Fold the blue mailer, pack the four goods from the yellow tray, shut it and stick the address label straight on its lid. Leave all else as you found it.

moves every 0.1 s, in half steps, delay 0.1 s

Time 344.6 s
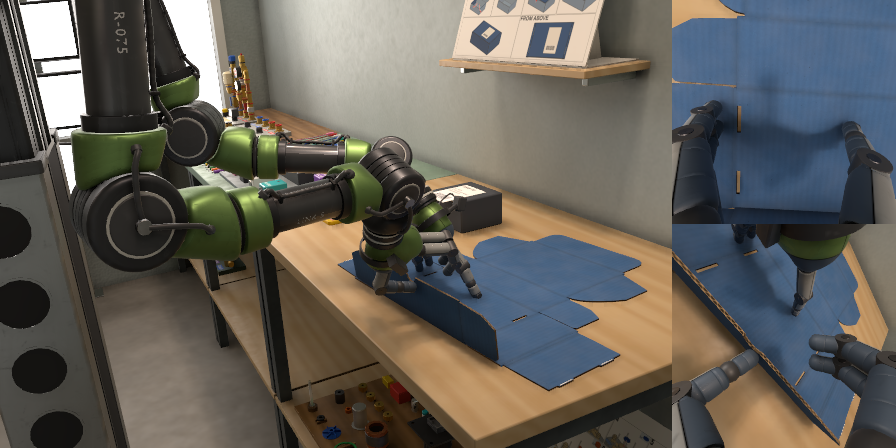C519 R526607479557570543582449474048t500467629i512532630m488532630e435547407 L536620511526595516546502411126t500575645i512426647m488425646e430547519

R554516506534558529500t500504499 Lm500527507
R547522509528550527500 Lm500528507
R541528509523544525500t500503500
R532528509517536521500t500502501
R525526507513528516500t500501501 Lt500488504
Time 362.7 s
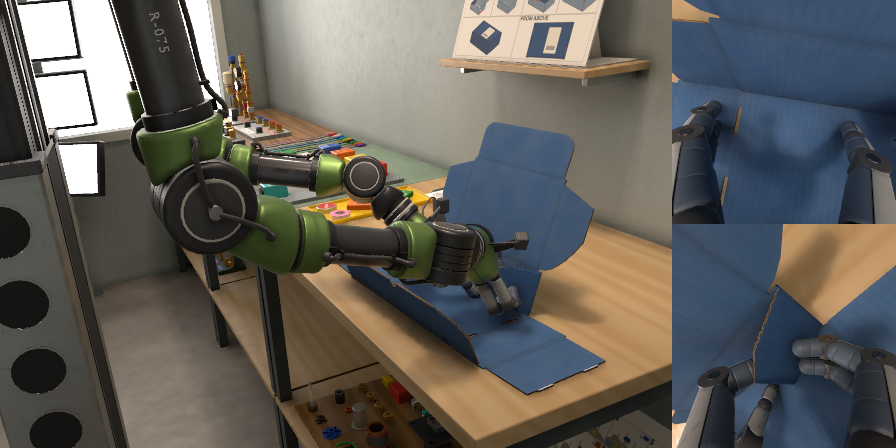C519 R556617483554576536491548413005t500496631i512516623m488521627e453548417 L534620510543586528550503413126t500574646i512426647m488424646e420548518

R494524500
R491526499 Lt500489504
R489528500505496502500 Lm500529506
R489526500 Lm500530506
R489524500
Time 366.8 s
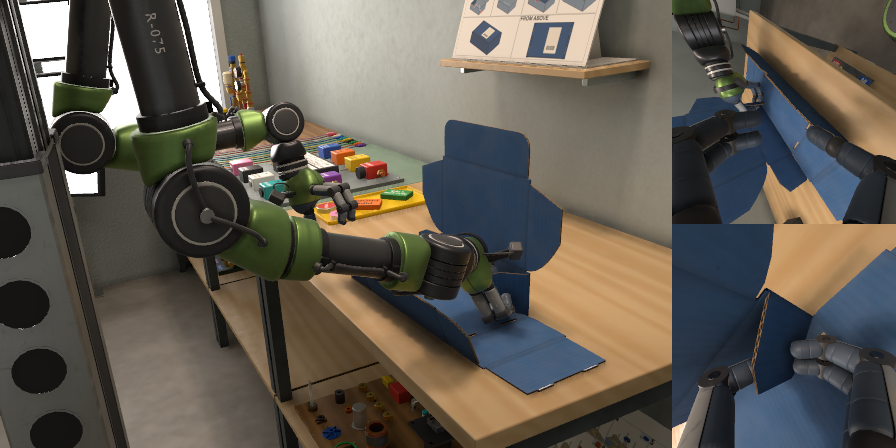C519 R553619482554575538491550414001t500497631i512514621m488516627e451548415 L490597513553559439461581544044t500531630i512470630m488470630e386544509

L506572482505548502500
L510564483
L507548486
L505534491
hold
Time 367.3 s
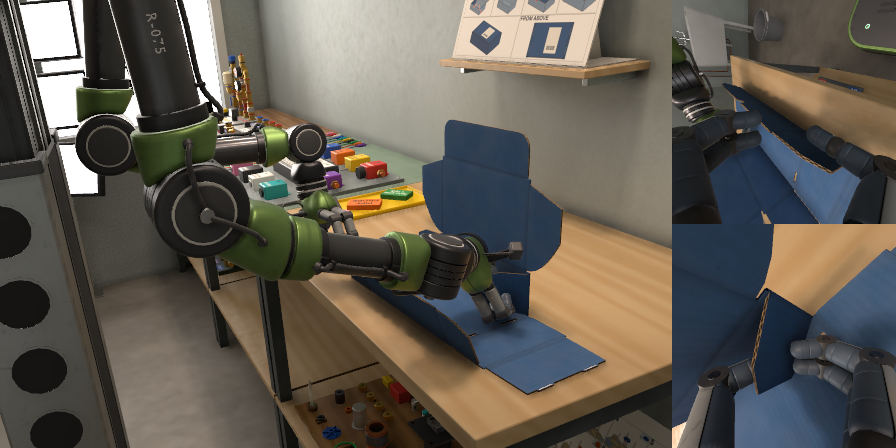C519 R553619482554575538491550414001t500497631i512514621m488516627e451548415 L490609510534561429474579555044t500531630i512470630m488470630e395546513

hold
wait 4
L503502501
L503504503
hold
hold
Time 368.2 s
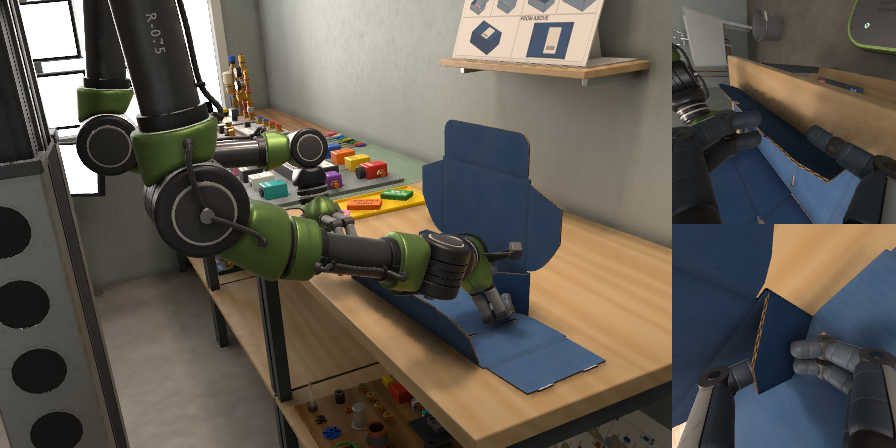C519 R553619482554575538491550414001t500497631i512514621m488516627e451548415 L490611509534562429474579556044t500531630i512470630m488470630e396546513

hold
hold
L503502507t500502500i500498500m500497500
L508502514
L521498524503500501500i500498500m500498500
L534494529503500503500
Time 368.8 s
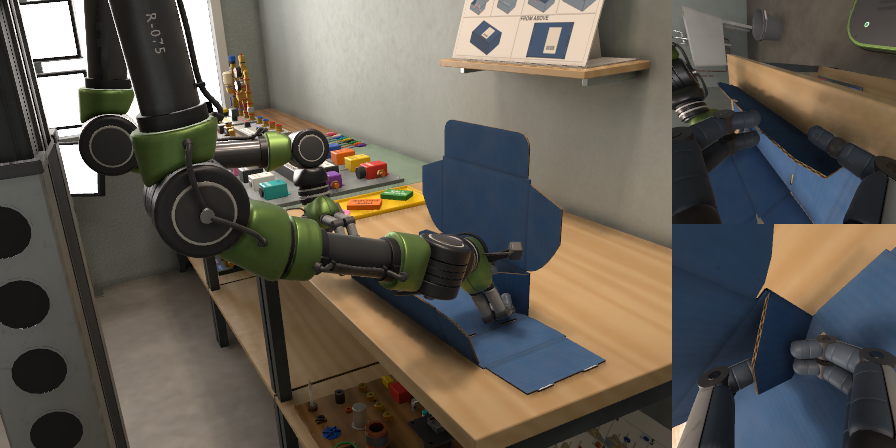C519 R553619482554575538491550414001t500497631i512514621m488516627e451548415 L491611511534562429474579556047t500533630i512469630m488468630e396547513

L547492530508500503500
L556492527510500504500
L563498515514500507500
L568504507517500510500
L569508494519500510500
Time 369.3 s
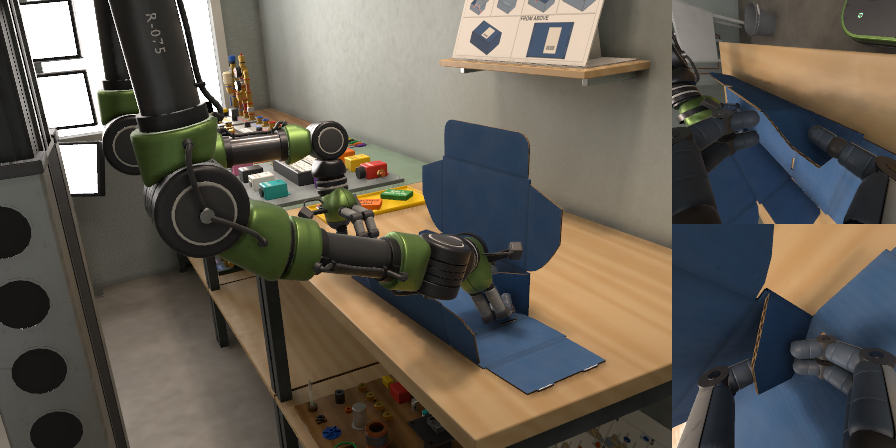C519 R553619482554575538491550414001t500497631i512514621m488516627e451548415 L502610515532568434471574561048t500533630i512468630m488468630e407548517

L567510483519500510500
L560508473516500508500
L554506463514500507500
L544506454510500504500
L535506449510500503500
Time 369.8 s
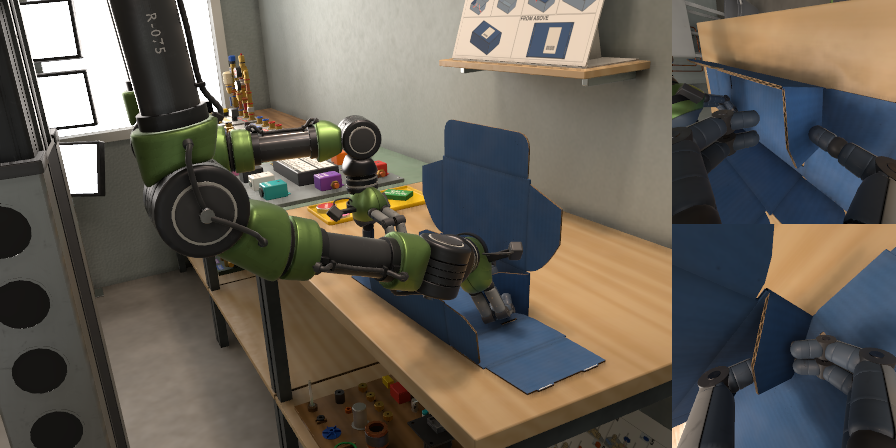C519 R553619482554575538491550414001t500497631i512514621m488516627e451548415 L512612511528576441467565568048t500533630i512468630m488468630e417548520

L525506444508500503500
L515508446508500503500
L505510448506500504500
L498510453505500502500
L496510463
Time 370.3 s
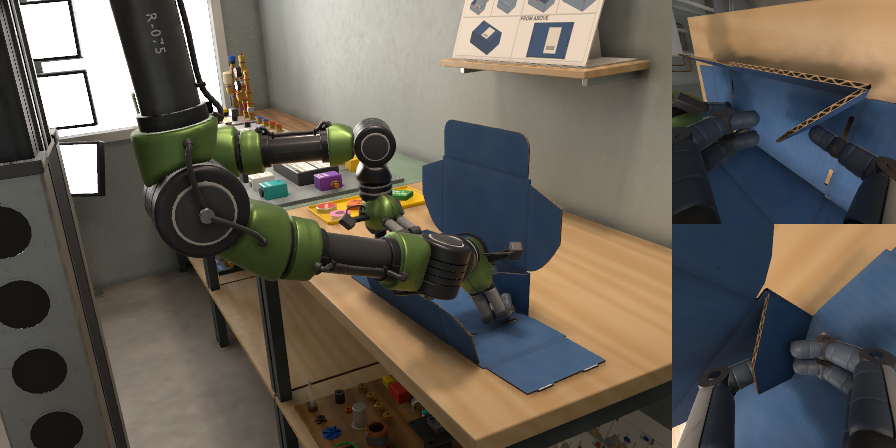C519 R553619482554575538491550414001t500497631i512514621m488516627e451548415 L516613501526580446466560572048t500533630i512468630m488468630e422548519

L493508473503500501500
L495506483
hold
hold
hold
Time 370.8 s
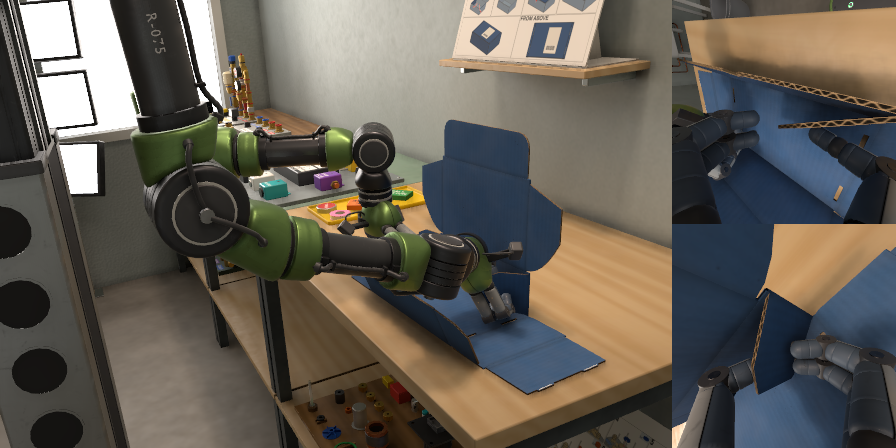C519 R553619482554575538491550414001t500497631i512514621m488516627e451548415 L515614496526581447465559573048t500533630i512468630m488468630e421548518

hold
L501500508
L504496516
L506492536497500499500
L505488554495500498500
L495488571492498497500
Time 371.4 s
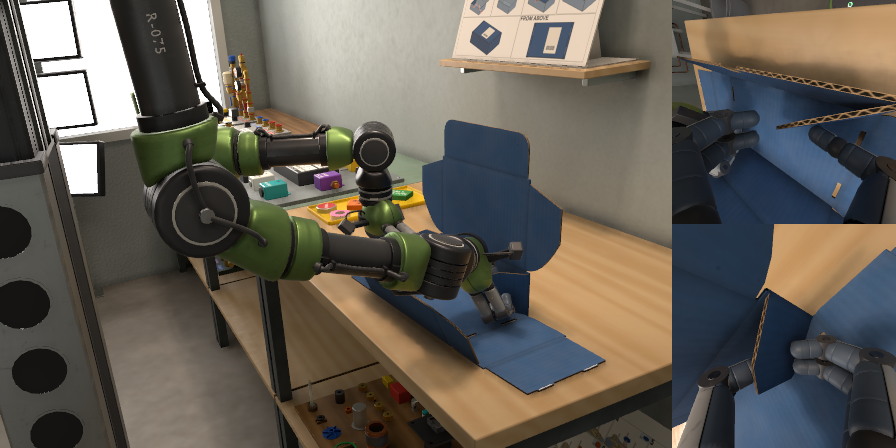C519 R553619482554575538491550414001t500497631i512514621m488515627e451548415 L515614498526581447466559573048t500533630i512468630m488468630e422548519

L482488577490498496500
L467490572487500495500
L456486561486500493500
L454472547488504492500
L458454541491508489500
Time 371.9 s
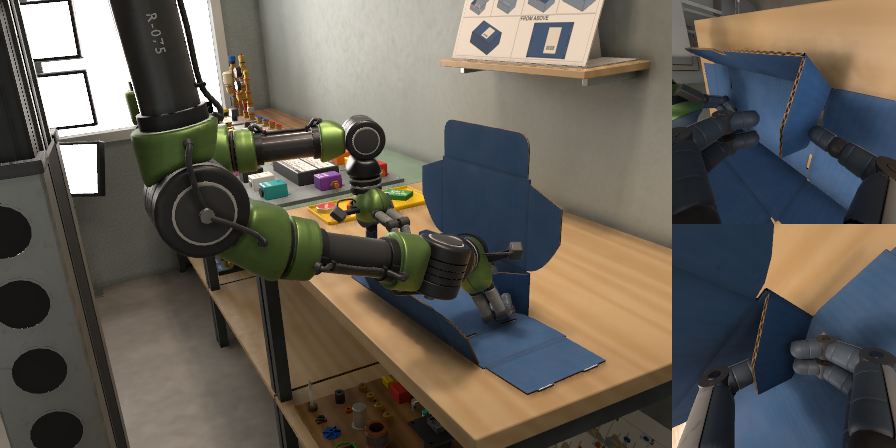C519 R553619482554575538491550414001t500497631i512514621m488516627e451548415 L512611511528576441467565568048t500533630i512468630m488468630e417548520

L477448559491522478500
L495454588492536464500
L521468615494546453500
L540482629499552444500
L559502627506550441500
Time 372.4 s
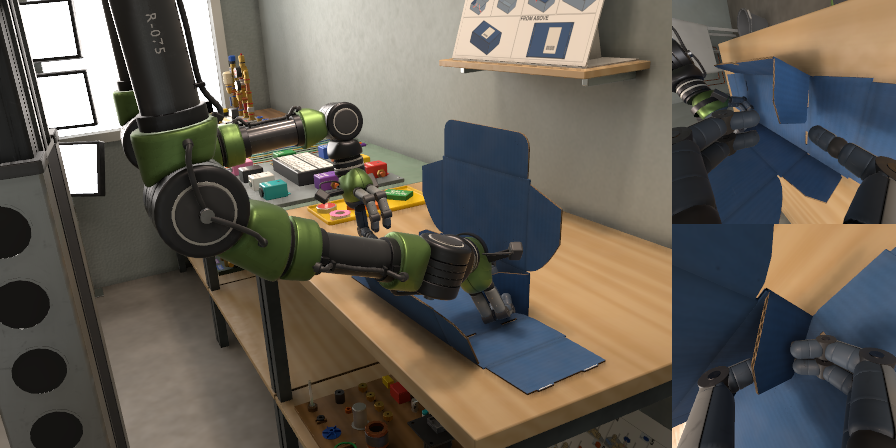C519 R553619482554575538491550414001t500497631i512514621m488516627e451548415 L509602526530565430494574567048t500533630i512468630m488468630e415548520

L575520614514546438500
L591538579523538441500
L600550539529532443500
L590548493527522454500
L570538460522512469500
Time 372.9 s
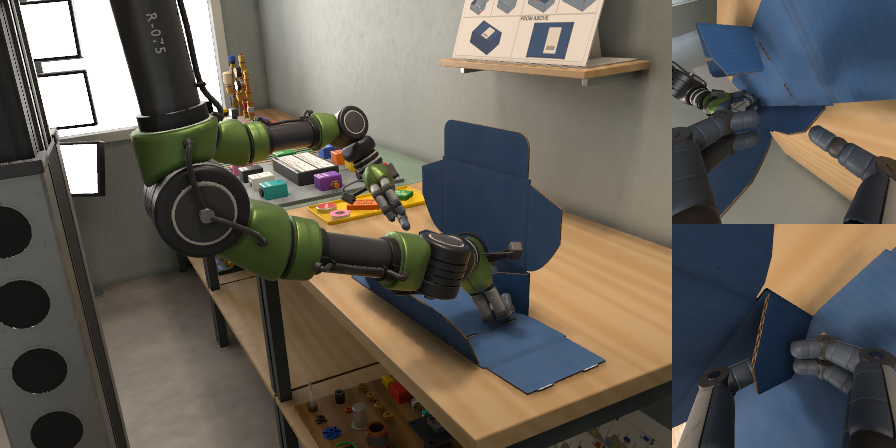C519 R553619482554575538491550414001t500497631i512514621m488516627e451548415 L522606543533560427538563568048t500533630i512468630m488468630e425547527

L540524440513502484500
L514512438505496496500
L487506447497486508500
L471504460490476517500
L466500464483466527500
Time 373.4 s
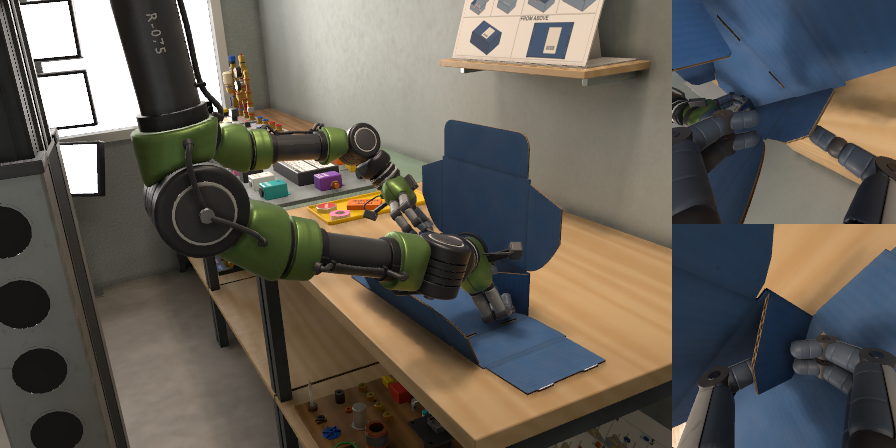C519 R553619482554575538491550414001t500497631i512514621m488516627e451548415 L530611533538562431545552572048t500533630i512468630m488468630e424547524

L467498462477460533500
L475496454473456539500
L483494449472454544500
L494494442472456544500
L504496440475462540500
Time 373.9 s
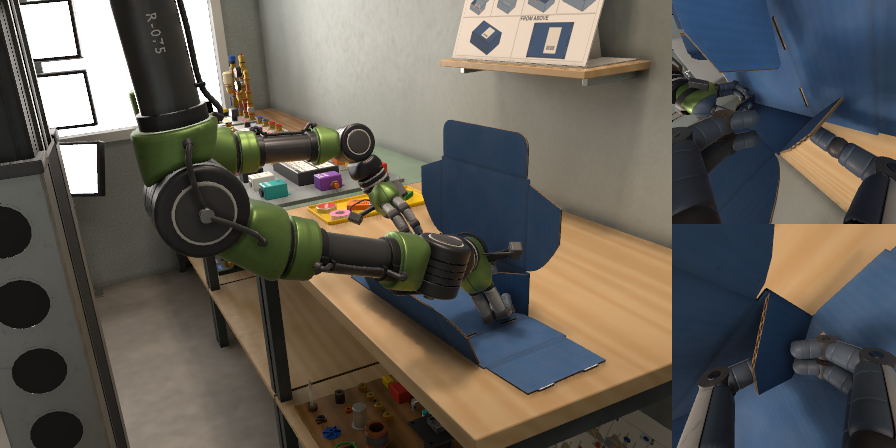C519 R553619482554575538491550414001t500497631i512514621m488515627e451548415 L525610526542561433515568571048t500533630i512468630m488468630e419548521

L510498446479470532500
L511498459484478524500
L503494486492486516500
L489490515501494513500t500499500
L466484553510498513500
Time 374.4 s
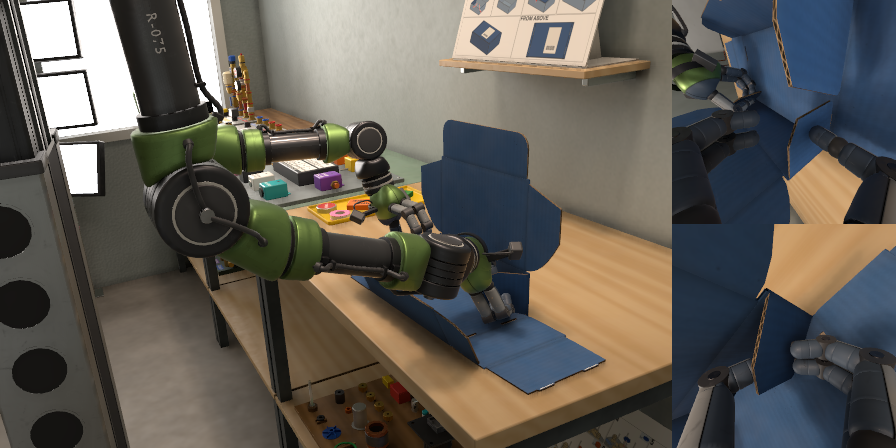C519 R553619482554575538491550414001t500497631i512514621m488515627e451548415 L526609517543561434486577562048t500534630i512468630m488468630e422548521

L445482583516498517500
L432498603520498522500
L428518609521498526500
L427542612520498528500
L431552610518498527500
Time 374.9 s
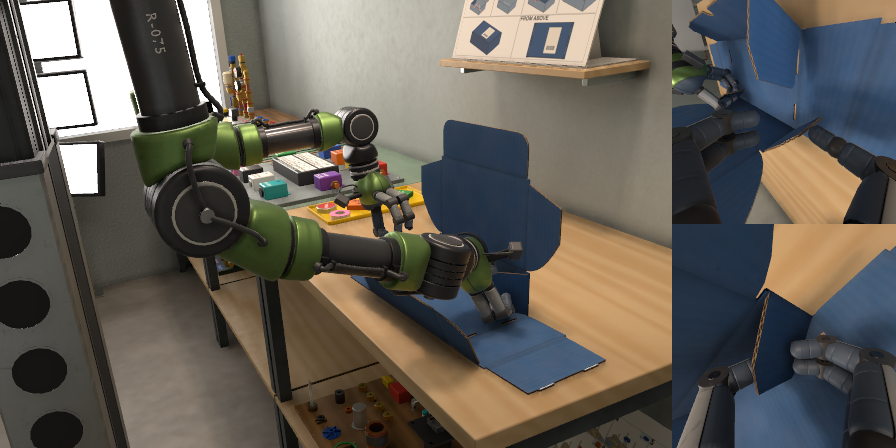C519 R553619482554575538491550414001t500497631i512514621m488515627e451548415 L515609533535573442475567570047t500533630i512468630m488468630e420548522

L441548593514498524500
L456538572512498519500
L471526546508498514500
L482518529
hold
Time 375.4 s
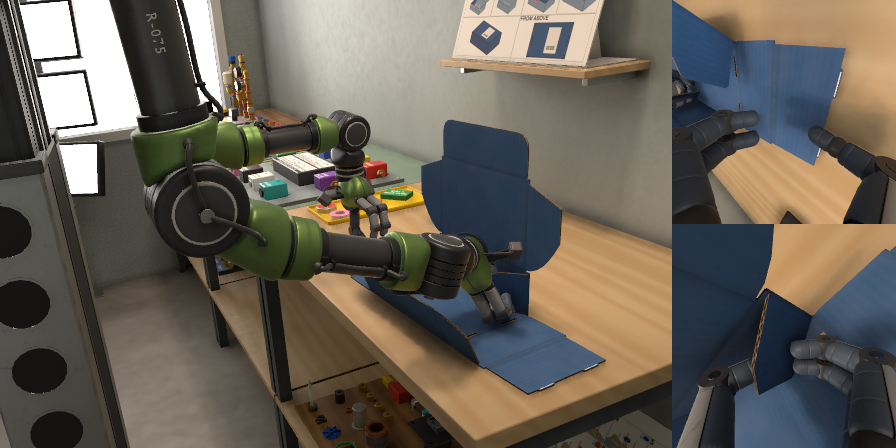C519 R553619482554575538491550414001t500497631i512514621m488515627e451548415 L505616548526582449466558574047t500533630i512468630m488468630e422548524

hold
hold
hold
hold
L507484497499506492500
L515468489497514482500
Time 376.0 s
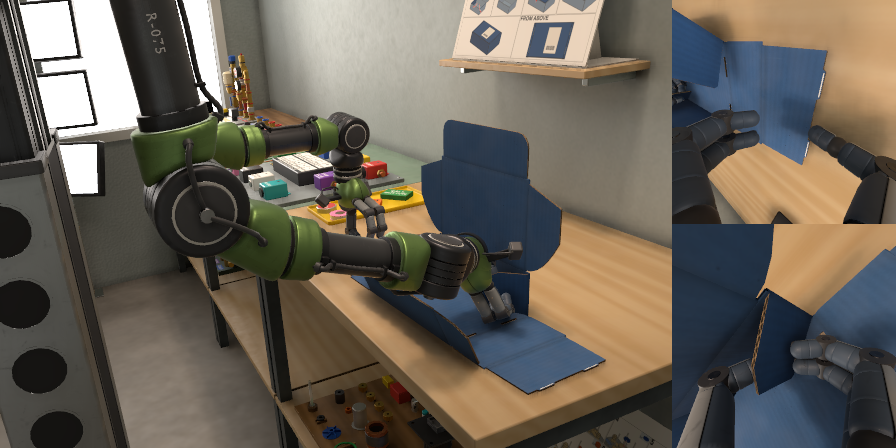C519 R553619482554575538491550414001t500497631i512514621m488515627e451548415 L504617550525582449465557575047t500533630i512468630m488468630e422548524

L532456474493524468500
L550456458491532458500
L568470440490536450500
L580484426491536445500
L582498421491532447500
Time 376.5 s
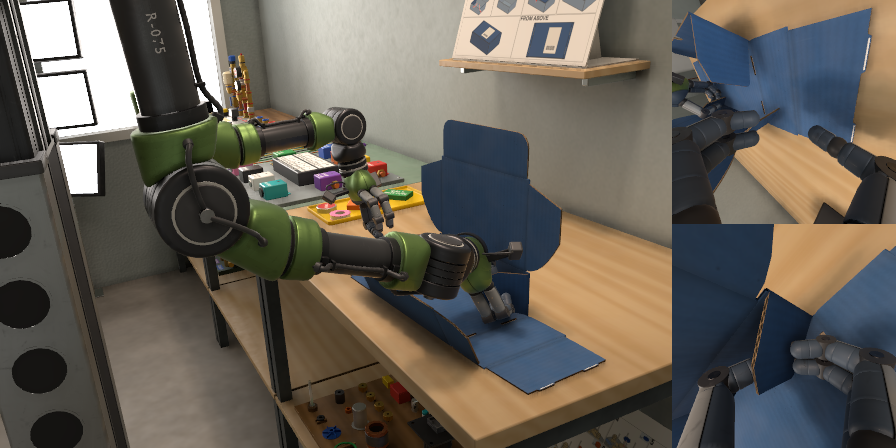C519 R553619482554575538491550414001t500497631i512514621m488515627e451548415 L512610543533573441492565576047t500533630i512468630m488468630e420548523

L578502422493524455500
L558504431492508475500
L538500439490492496500
L516498444488476513500
L503498443490468523500
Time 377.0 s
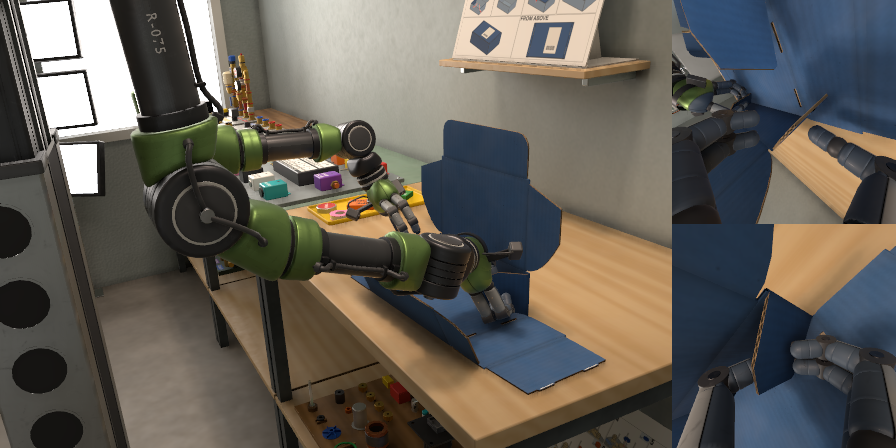C519 R553619482554575538491550414001t500497631i512514621m488515627e451548415 L524610529541562433513569572047t500533630i512468630m488468630e421548522

L502500436492464529500
L507504432496466528500
L518506432501472523500
L528508437506480519500t500501500
L536508444509488516500
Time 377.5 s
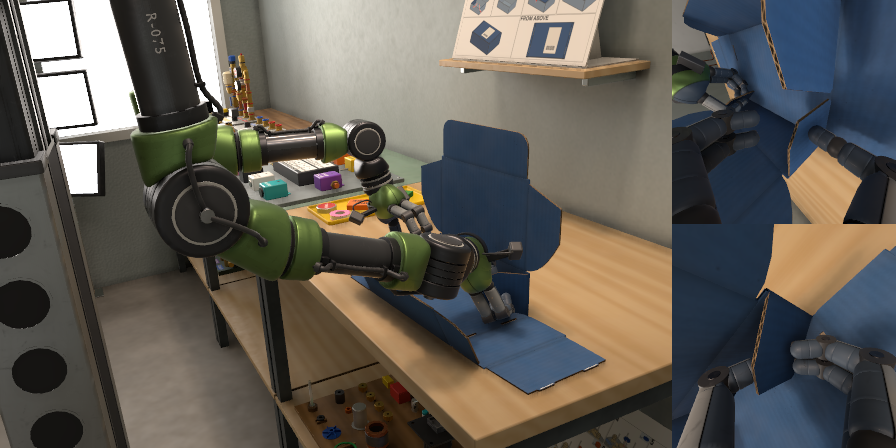C519 R553619482554575538491550414001t500497631i512514621m488515627e451548415 L526610516544567441485571569047t500533630i512468630m488468630e420548521

L541506453510494513500
L545506462511496506500
L546504470510498503500
L539504480508498499500t500499499
L530502488506500498500
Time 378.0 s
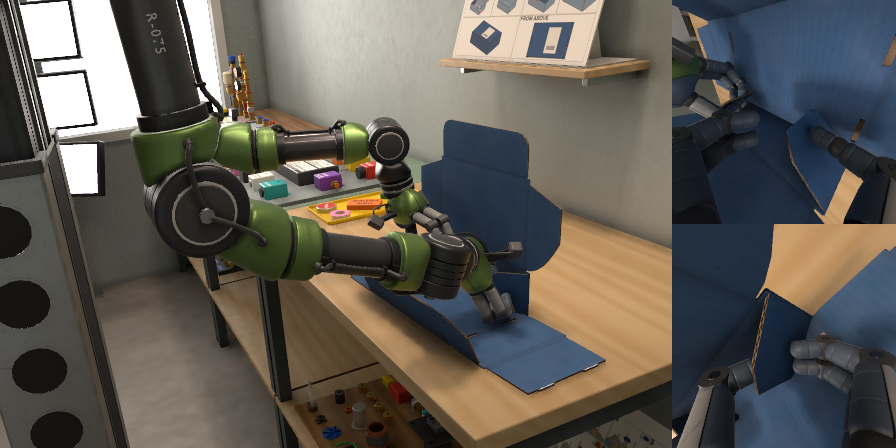C519 R553619482554575538491550414001t500497631i512514621m488515627e451548415 L534612508542574448478564573049t500534630i512468630m488468630e428547520

L517502495504500498500
L506500500t500499500
L488498507499500498500
L471498514495502498500
L455496527490502496500
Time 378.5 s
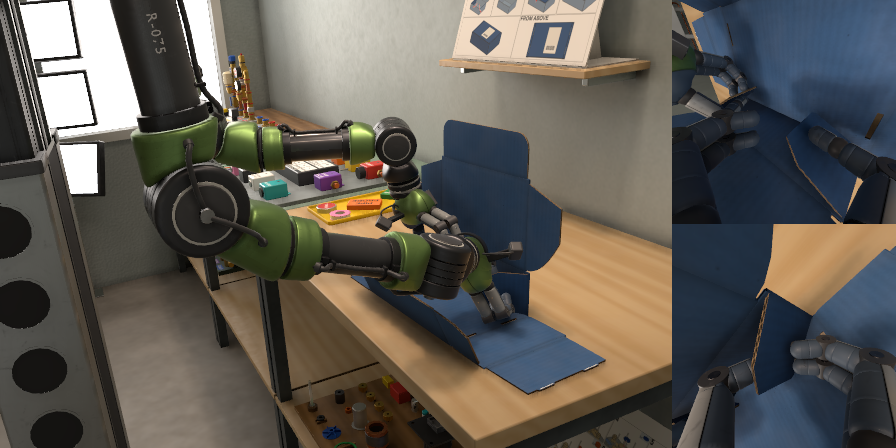C519 R553619482554575538491550414001t500497631i512514621m488515627e451548415 L536612507543575449478563574048t500533629i512468630m488468630e431546520

L447492539487504495500
L450492546481504495500t500500501
L460490549477504496500
L475492540478504498500
R494520502 L484494530483502501500
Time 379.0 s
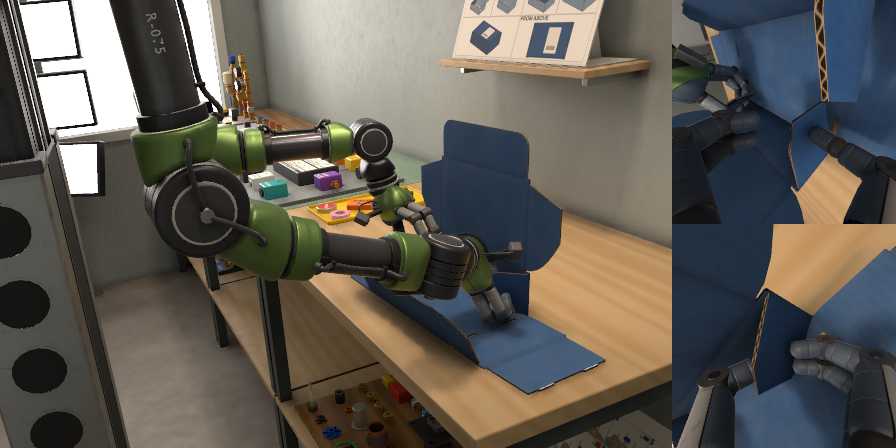C519 R553619482554575538491550414001t500497631i512514621m488515627e451548415 L526610515544566439482573566048t500533630i512468630m488468630e422548521

R492522501 L489496522
L486494523497500503500
R489524500 L468486543506500508500
L449482571514500514500
L433494595519500520500
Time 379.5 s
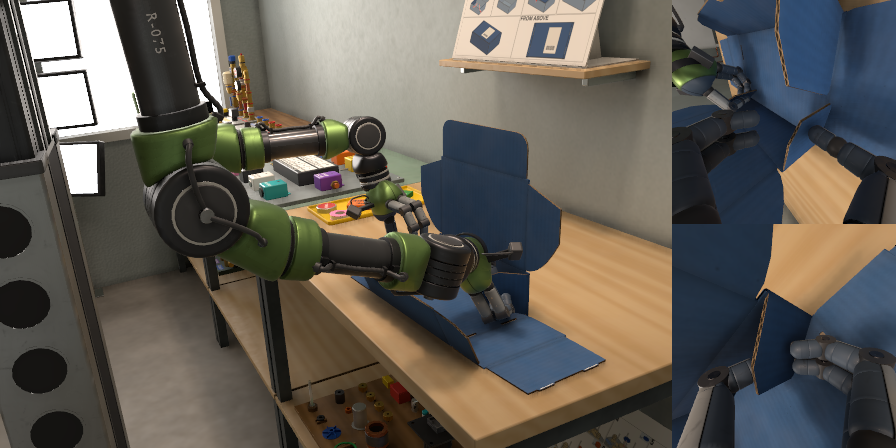C519 R553619482554575538492550414001t500496631i512514621m488515627e451548415 L523608520542566437481574564047t500533630i512468630m488468630e421548521

R490524502 L425514608521498524500
L421538614518498529500
L425552613517496530500
L437550595512498525500
L453540571510498520500
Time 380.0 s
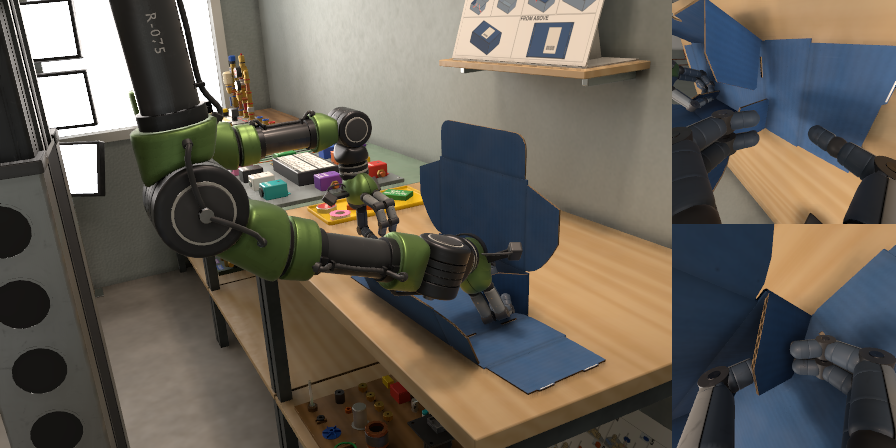C519 R553619482554575538492550414001t500496631i512514621m488515627e450548415 L507614543530580447468560573047t500533630i512468630m488468630e420548522

L470526547
L482516529504498509500
L490510517
L497506508502500504500
hold
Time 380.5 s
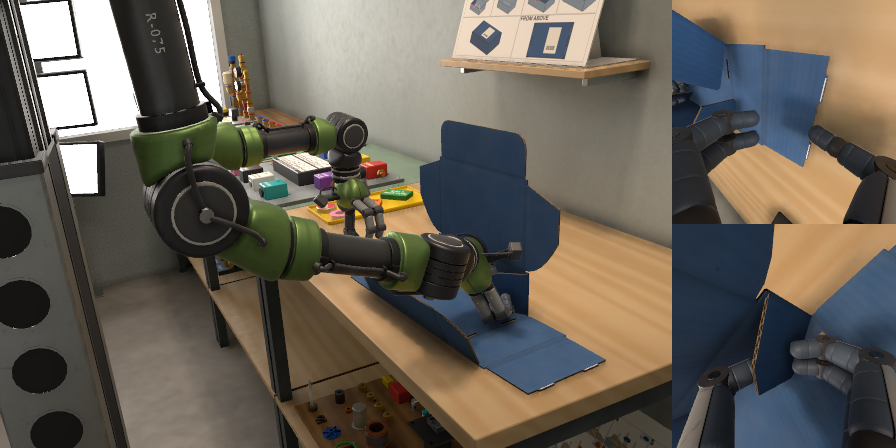C519 R553619482554575538492550414001t500496631i512514621m488515627e450548415 L503617550525583449463556574047t500533630i512468630m488468630e421548523

hold
hold
L501506502
L500512500
L502518499
L503518497
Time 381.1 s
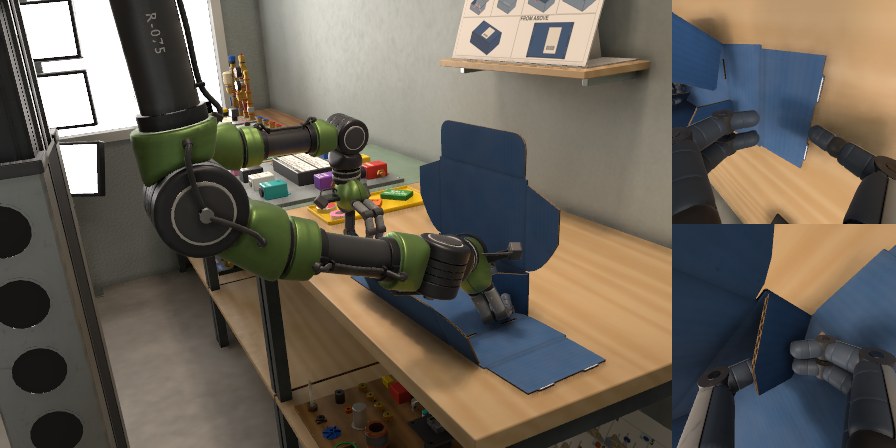C519 R553619482554575538492550414001t500496631i512514621m488515627e450548415 L503619550525583450464556575047t500533630i512468630m488468630e422548524

L507514491
L507508486
L508506484t500501500
L508504484
L507504484t500501500
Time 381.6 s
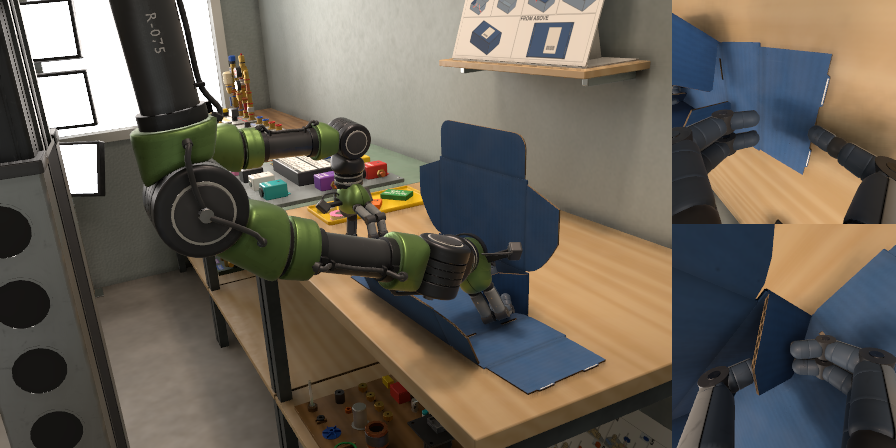C519 R553619482554575538492550414001t500496631i512514621m488515627e450548415 L504620548525583450463555575048t500533629i512468630m488468630e422548524

hold
L504502490
L504498490t500498501
L504490490t500497501
L503484490t500496501
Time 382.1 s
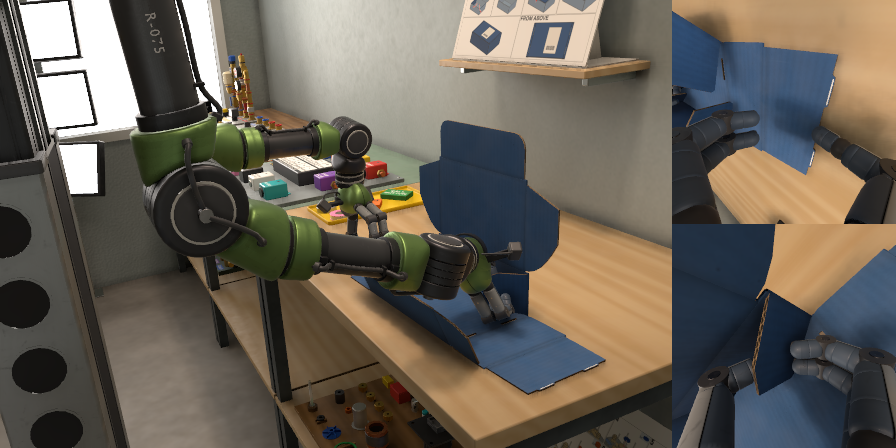C519 R553619482554575538492550414001t500497631i512514621m488515627e451548415 L505620547524584451463555575051t500537629i512468630m488468630e422548524

L504476490t500494500
L504470490t500492499
L507464486t500491499
L510462483t500489498
L512462478
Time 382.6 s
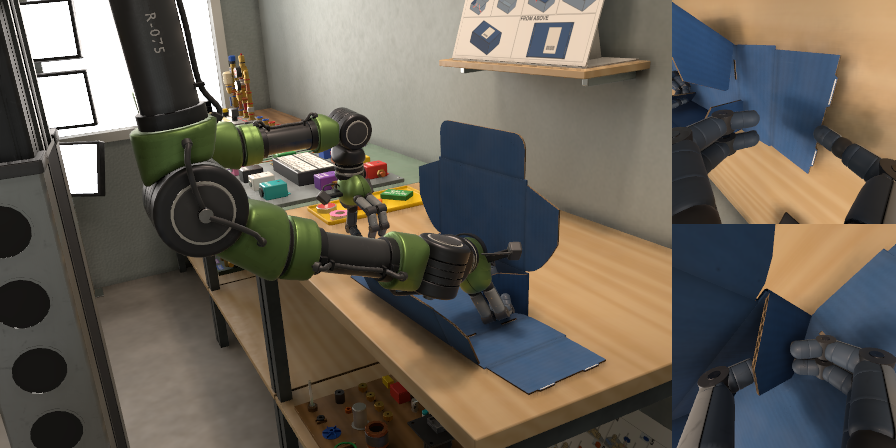C519 R553619482554575538492550414001t500497631i512514621m488515627e450548415 L505614546524584451463555575053t500538631i512468630m488468630e421548523

L514464475t500488498
L515470474t500488498
L512478478t500489498
L508488488t500491499
L501500502
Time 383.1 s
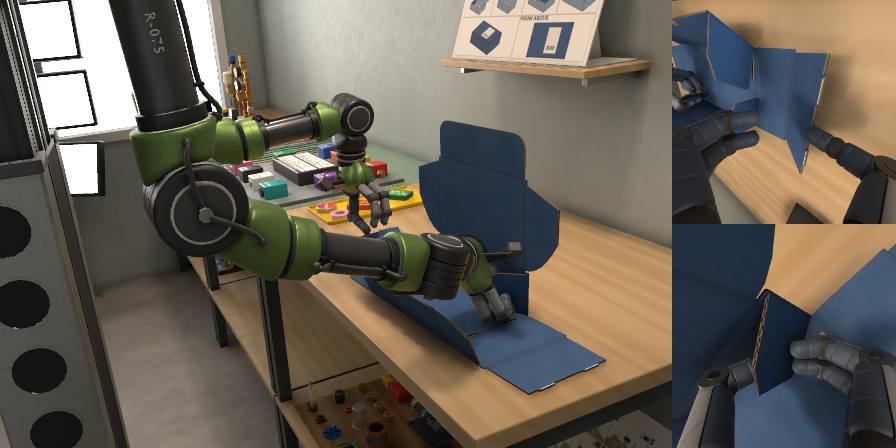C519 R553619482554575538492550414001t500497631i512514621m488515627e451548415 L506607544524584451463555575043t500529628i512468630m488468630e421548523

L492516518t500498501
R492524501 L485534532t500501501
L483554537t500502502
L485566532t500506501
L491564521t500506501
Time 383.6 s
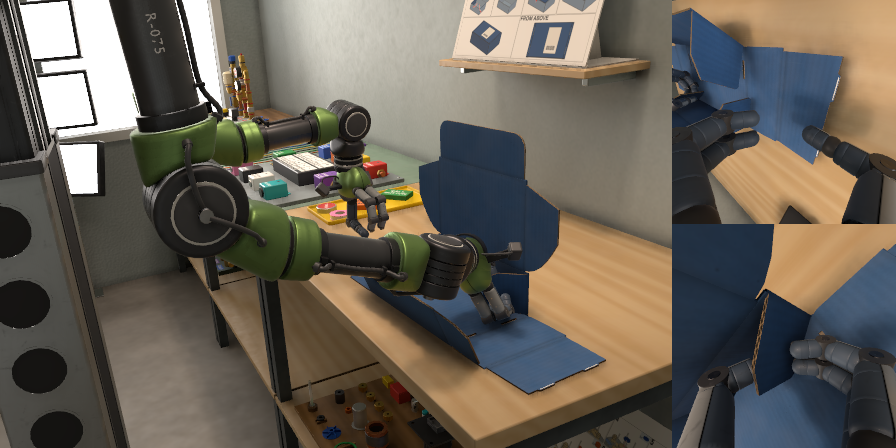C519 R553619482554575538492550414001t500496631i512514621m488515627e450548415 L504612548525583450464556574042t500527629i512468630m488468630e421548523

L497552508t500505500
L502534495
L507518486
L510506483
L508500484499500498500
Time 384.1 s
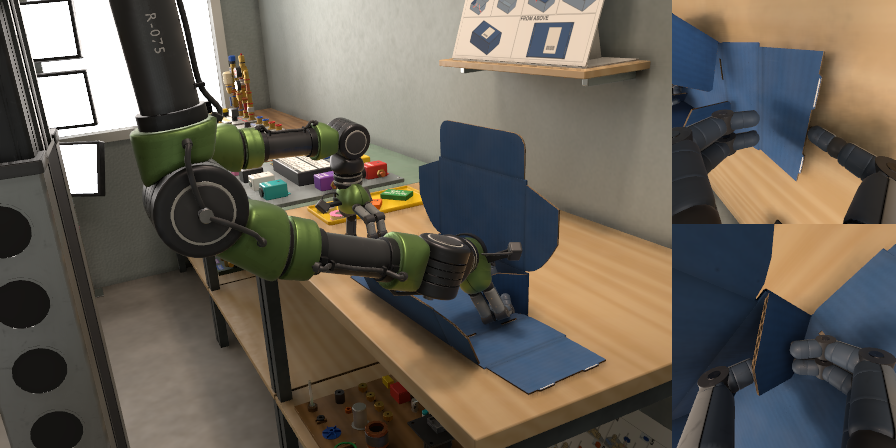C519 R553619482554575538492550414001t500496631i512514621m488515627e450548415 L504620548525583450464556574047t500532629i512468630m488468630e422548524

L507494486494500496500
L505486491489500494500t500501501
L506476493484500492500
L504468494481500490500
L504470494481500490500
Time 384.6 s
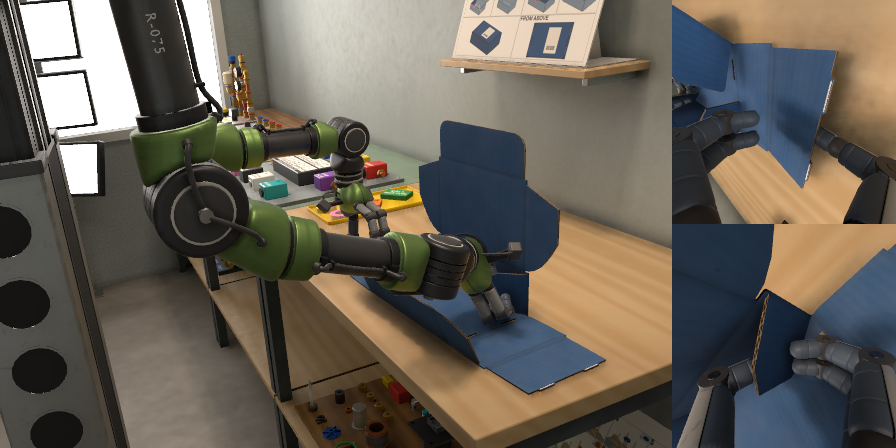C519 R553619482554575538492550414001t500496631i512514621m488515627e450548415 L505618546527579445466561571048t500534630i512468630m488468630e422548524

L504474494484500493500
L504484494490500496500t500499499
hold
hold
hold
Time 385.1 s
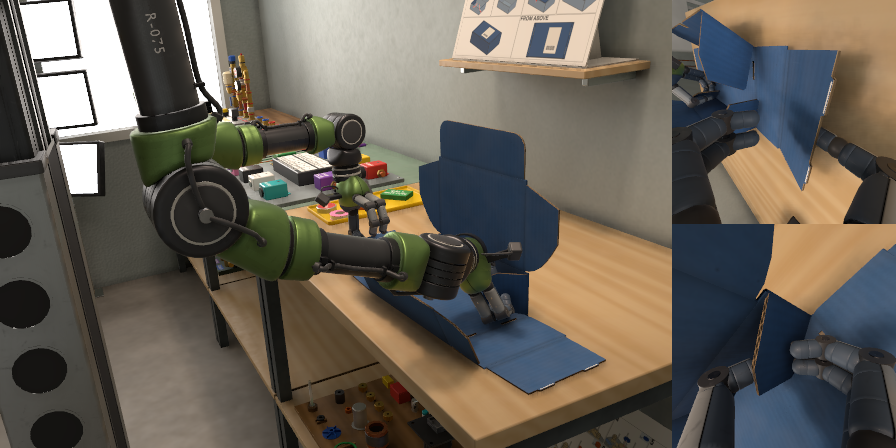C519 R553619482554575538492550414001t500496631i512514621m488515627e450548415 L506614545530573439468568566048t500533629i512468630m488468630e421548524

hold
Lt500499500
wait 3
L500494500t500506510i500493509m500494509
L499490498503500501500t500507511
L504498488509500505500t500507511m500494508
L510512477514500507500t500504505i500498503
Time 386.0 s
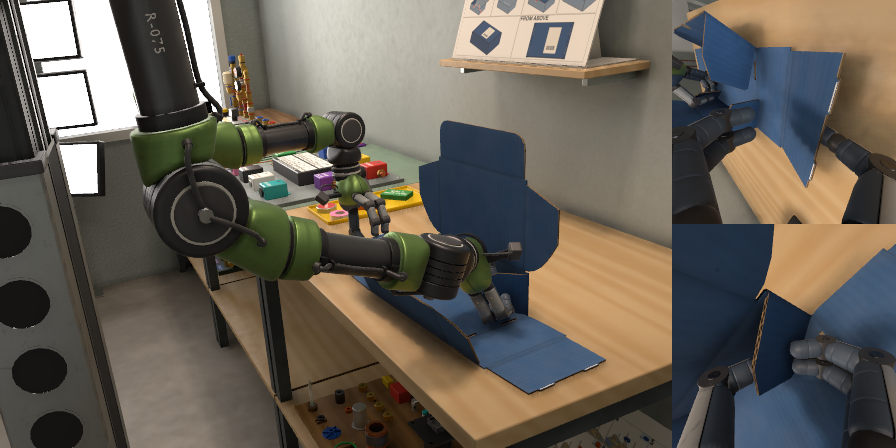C519 R553619482554575538492550414001t500496631i512514621m488515627e450548415 L506613544530573439468568566060t500539638i512462638m488462638e421548524

L518518465t500501500
L521514461t500499498
L521502461497500499500t500498497
L518488469490500496500
L512470478481500490500
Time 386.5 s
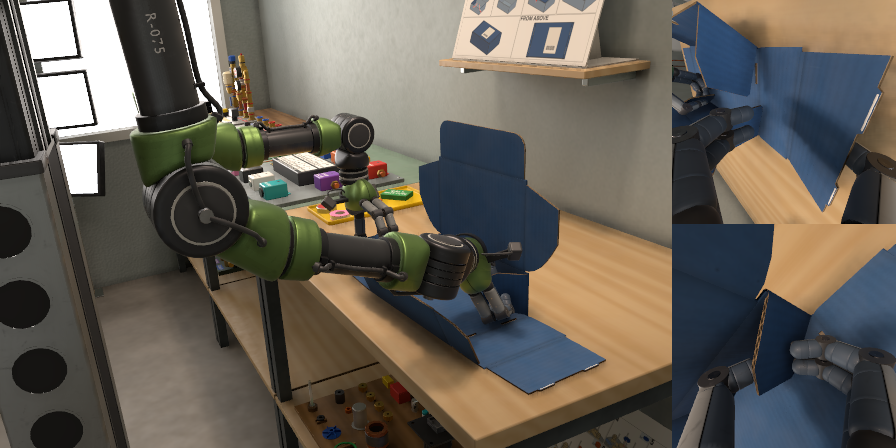C519 R553619482554575538492550414001t500496631i512514621m488515627e450548415 L509614537528576442466564569063t500540639i512461640m488461640e421548523

L507456486475502486500t500499499
L506446489472500485500
L508440488472500485500
L510438483473500487500
L512438478476502488500t500497500
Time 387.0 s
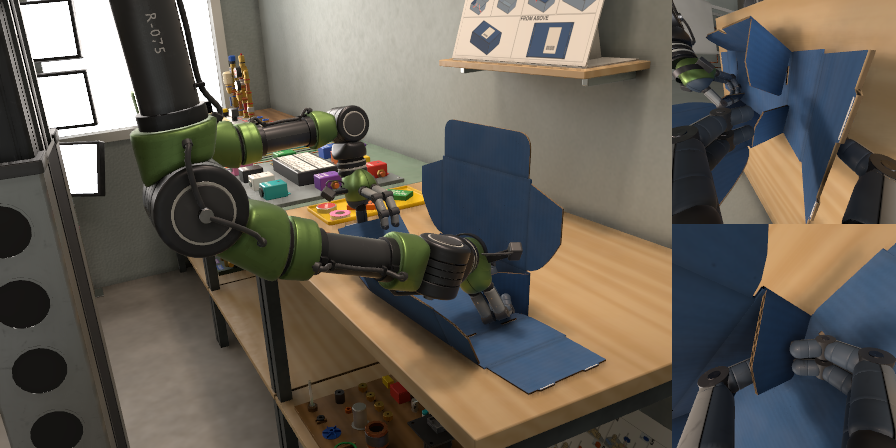C519 R553619482554575538491550414001t500496631i512514622m488514625e450548415 L510604534535563430473578557064t500542638i512461640m488461640e420548523

L516442470482502492500
L520446464487500495500t500497500
L521452457492500497500t500497500
L524458453495500498500
L526466448495500498500
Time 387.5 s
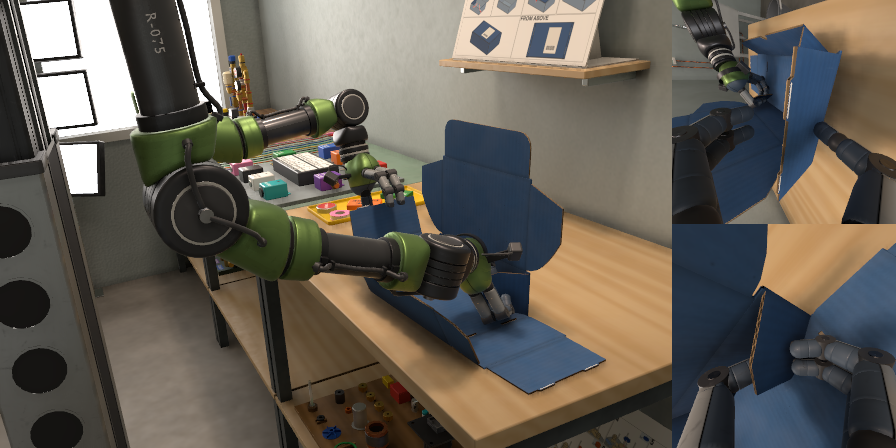C519 R553620482554575538491550414001t500496631i512514622m488514626e450548415 L513595528537555425476583550062t500540638i512461640m488461640e420548523

L528474447495500498500t500498501
L527482446495500498500
L527490446494500496500
L527498446494500496500
L525502451
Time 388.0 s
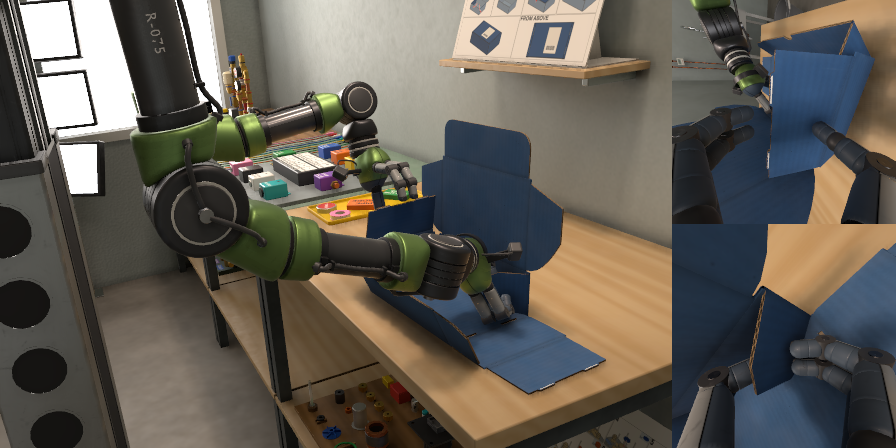C519 R553620482554575538492550414001t500496631i512514622m488514626e450548415 L519590516538552423478585547061t500539639i512461640m488461640e421548522

L521508457499500498500
L515514462504498498500
L504516462511492491500t500500499
L492514464515488483500t500501500
L488508475515488483500
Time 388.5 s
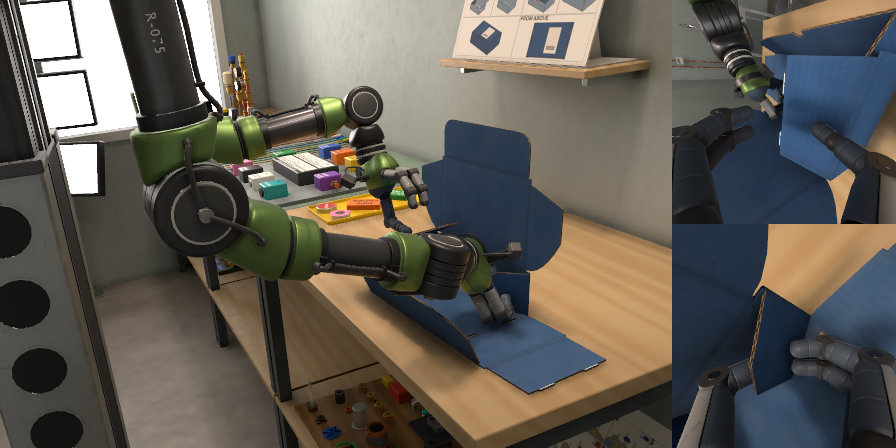C519 R553620482554575538492550414001t500496631i512514622m488514626e450548415 L521592509542554427479584550059t500537638i512461640m488461640e418548520

L489506485508492488500t500503501
Lt500505501
hold
Lt500506502
Lt500507502
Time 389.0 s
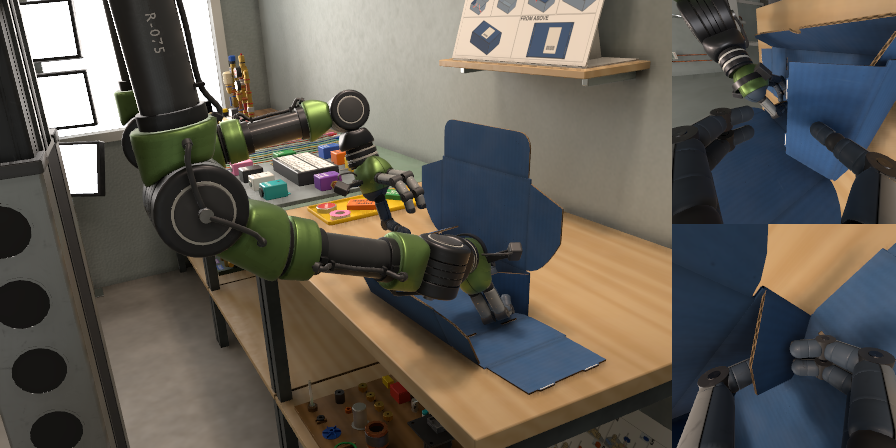C519 R553620482554575538492550414001t500496631i512514622m488514626e451548415 L520592508547554431482583553059t500537638i512461640m488461640e413548519

L498508494501500497500
L485510485514496486500t500508502
L469512472531494470500
L452516461552498457500t500509501
L440518453566502449500
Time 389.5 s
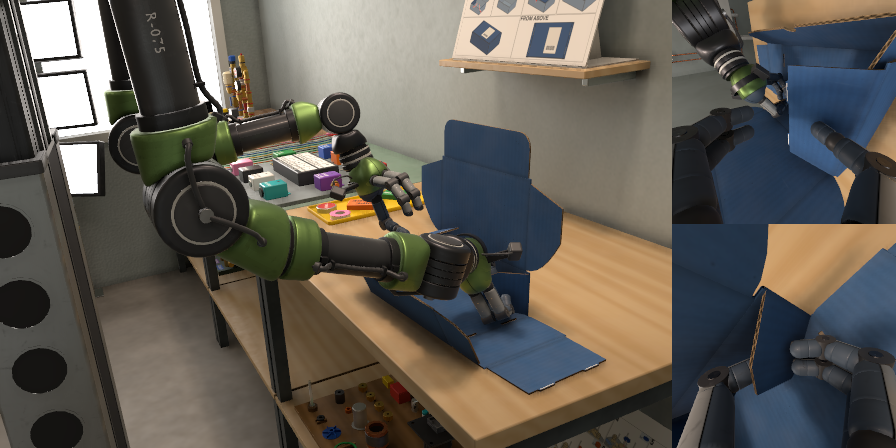C519 R553620482554575538492550414001t500496631i512514622m488514626e450548415 L518592506554556437489579560059t500537639i512461640m488461640e408548518

L438522454577510445500t500510501
L442526459583518444500
L450530467586526447500t500509501
L459532474588532451500
L467532483586540456500
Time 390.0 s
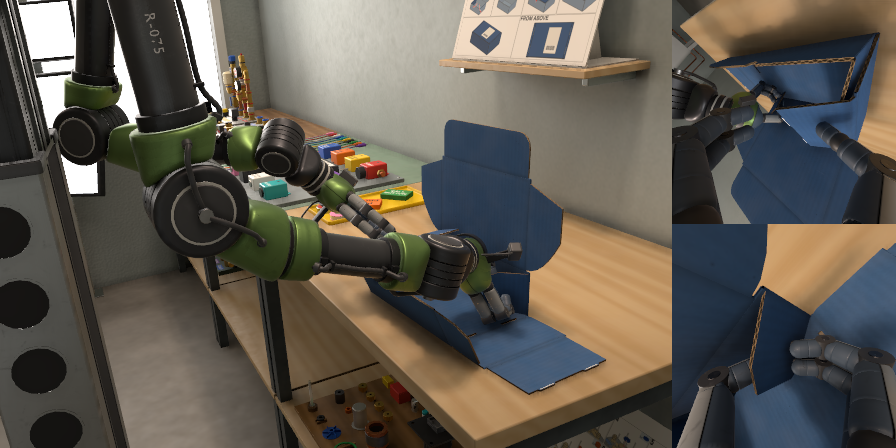C519 R553620482554575538492550414001t500496631i512514622m488514626e451548415 L508595499571561464517535592066t500544639i512461640m488461640e385544526

L474530494585548461500t500502501
L479530502583556464500t500499501
L484530509578558470500t500497500
L489526511566552475500t500495500
L496522512550540484500t500494499
